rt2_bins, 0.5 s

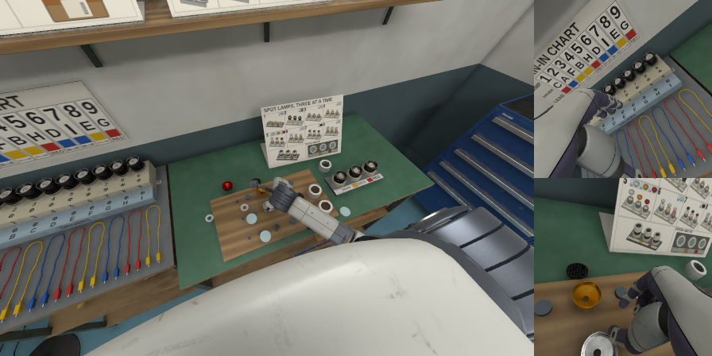R 464 -191 79, 16 19 -97, 77 -64 0, 15, tips 15 26 125, 15 68 125, 6 44 74, -10 40 66, -22 39 59. L 412 469 400, 0 0 -100, -100 0 0, 96, tips 15 12 123, 21 -106 124, 4 -106 125, -13 -107 122, -28 -104 102. Base. Head -22 55. Camera 117 -27 745, 53 -21 -82, -37 -93 0

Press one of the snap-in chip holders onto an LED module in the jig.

0 132 201 115 127 130 154 216 128 128 128 128 128 128 128 128 128 128 128 128 128 128 128 128 128 128 128 128 128 0 128 128 128 128 128 128 128 128 128 128 128 128 128 128 128 128 128 128 128 128
